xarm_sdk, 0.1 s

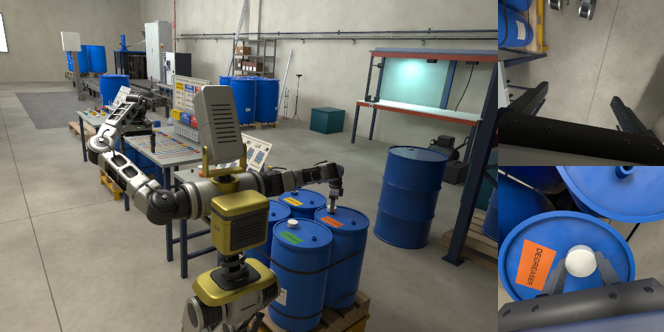R 195 -755 33, 0 0 -100, 65 -76 0, 48. L 470 169 386, 0 0 -100, 0 100 0, 110. Base. Camera -914 551 804, 78 -53 -32, -55 -83 4
right.set_servo_cartesian([195.2, -754.5, 33.1, 179.9, 0.0, 40.3])
right.set_gripper_position(374)
left.set_servo_cartesian([470.0, 169.0, 385.5, 180.0, 0.1, -180.0])
left.set_gripper_position(850)
base.move(0.0, 0.0, 0.0)

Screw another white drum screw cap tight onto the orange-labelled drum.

right.set_servo_cartesian([194.3, -753.4, 30.1, 179.9, 0.0, 10.3])
right.set_gripper_position(279)
left.set_servo_cartesian([470.0, 168.5, 385.8, 180.0, 0.1, -180.0])
base.move(0.2, 0.0, 0.0)
